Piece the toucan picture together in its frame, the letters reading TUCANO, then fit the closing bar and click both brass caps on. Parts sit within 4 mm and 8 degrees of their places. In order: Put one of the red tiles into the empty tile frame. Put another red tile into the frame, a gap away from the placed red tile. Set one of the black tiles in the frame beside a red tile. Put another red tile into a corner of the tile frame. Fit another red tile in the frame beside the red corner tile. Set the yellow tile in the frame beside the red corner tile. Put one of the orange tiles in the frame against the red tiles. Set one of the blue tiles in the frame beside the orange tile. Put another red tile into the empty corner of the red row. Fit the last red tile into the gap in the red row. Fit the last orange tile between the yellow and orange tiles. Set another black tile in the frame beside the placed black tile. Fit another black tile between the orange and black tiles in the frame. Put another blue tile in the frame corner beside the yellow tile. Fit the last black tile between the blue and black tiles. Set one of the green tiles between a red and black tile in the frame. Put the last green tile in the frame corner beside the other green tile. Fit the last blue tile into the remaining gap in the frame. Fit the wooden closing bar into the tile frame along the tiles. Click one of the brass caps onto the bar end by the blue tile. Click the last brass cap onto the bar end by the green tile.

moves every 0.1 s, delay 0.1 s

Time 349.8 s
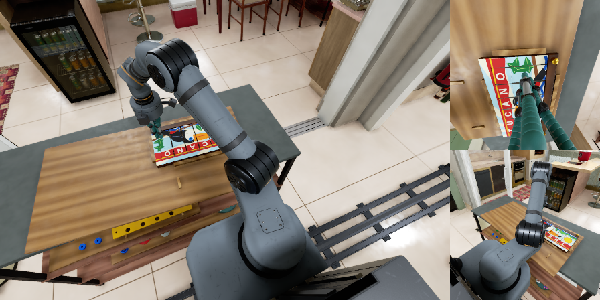C555 R434672382499600501412499547003e474564349

R531504460498487499500
R530506462498487499500
R526508466499488499500
R521508472499491499500
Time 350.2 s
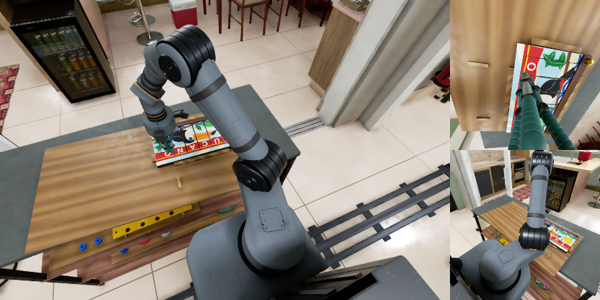C555 R447674365499600501404499528003e482557341

R515506480499494499500
R509504489499496499500
hold
hold
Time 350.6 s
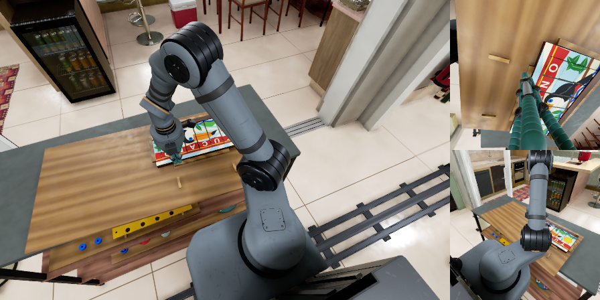C555 R453676358500600500402500520003e484555339

hold
R500504500
R500508501
R500513501
